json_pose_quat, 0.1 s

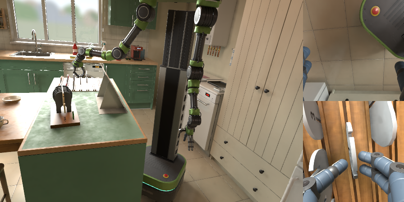R 156 -825 973, -24 -5 -97, -68 72 13, 16, tips 0 -18 146, 12 16 147, -12 16 146. L 145 265 629, 8 6 -100, -82 -56 -10, 126, tips 0 75 145, 12 -74 147, -12 -74 147. Base. Camera 1456 514 1427, -86 -39 -34, -44 89 9
{"right": {"position": [0.156, -0.825, 0.973], "rotation": [0.121, 0.375, -0.919, -0.023], "gripper": 0.016, "thumb": [0.000, -0.018, 0.146], "index": [0.012, 0.016, 0.147], "middle": [-0.012, 0.016, 0.146]}, "left": {"position": [0.145, 0.265, 0.629], "rotation": [0.043, -0.884, 0.466, -0.022], "gripper": 0.126, "thumb": [0.000, 0.075, 0.145], "index": [0.012, -0.074, 0.147], "middle": [-0.012, -0.074, 0.147]}, "base": [0.000, 0.000, 0.000]}

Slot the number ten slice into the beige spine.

{"right": {"position": [0.157, -0.825, 0.973], "rotation": [0.120, 0.375, -0.919, -0.023], "gripper": 0.011, "thumb": [0.000, -0.013, 0.146], "index": [0.012, 0.011, 0.147], "middle": [-0.012, 0.013, 0.146]}}
